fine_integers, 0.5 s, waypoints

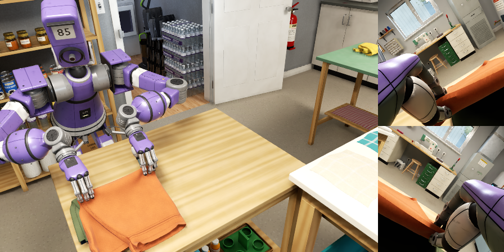R 626 -164 919, 40 3 -91, 92 0 40, 5, tips 17 29 124, 21 49 125, 4 49 125, -13 47 122. L 626 39 920, 40 -4 -92, -92 0 -40, 5, tips 15 -30 124, 22 -49 125, 4 -50 126, -13 -48 122. Base. Camera 1413 -265 1590, -73 45 -51, 55 83 -5
62605,-16378,91941,19984,20134,4563,490,1650,2873,12426,2078,4866,12492,434,4859,12508,-1262,4744,12211,62582,3884,91975,-20020,20139,-4583,465,1489,-2990,12446,2242,-4946,12543,434,-4962,12567,-1314,-4783,12232,0,0,0

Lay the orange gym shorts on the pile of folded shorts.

57364,-16380,87587,20273,20405,4073,0,1632,4132,12095,1992,4014,12127,456,4526,12332,-1258,4724,12202,57283,3862,87677,-20326,20422,-4155,16,1646,-4330,12083,2046,-4014,12162,431,-4565,12351,-1294,-4701,12196,16,1,2
